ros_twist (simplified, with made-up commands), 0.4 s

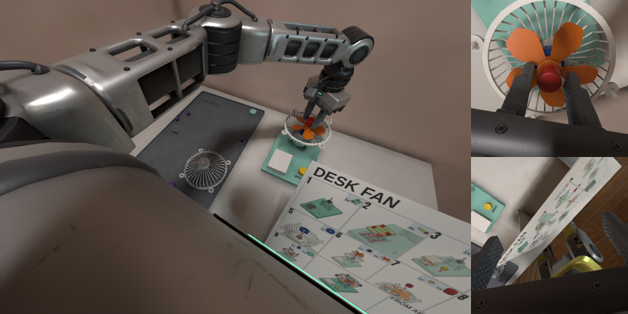R 325 -270 456, 0 0 -100, -58 -82 0, 110. L 548 30 148, 0 0 -100, 56 83 0, 34. Base. Head 32 57. Camera 99 37 511, 46 29 -84, 53 -85 0

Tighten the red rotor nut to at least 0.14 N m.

right_twist: {linear: {x: 0.000, y: 0.000, z: 0.000}, angular: {x: 0.00, y: 0.00, z: 0.00}}
right_gripper: {position: 0.110}
left_twist: {linear: {x: 0.000, y: 0.000, z: -0.001}, angular: {x: 0.00, y: 0.00, z: 1.35}}
left_gripper: {position: 0.034}
cmd_vel: {linear: {x: 0.000, y: 0.000}, angular: {z: 0.000}}
head: {pan: 0.00, tilt: 0.00}
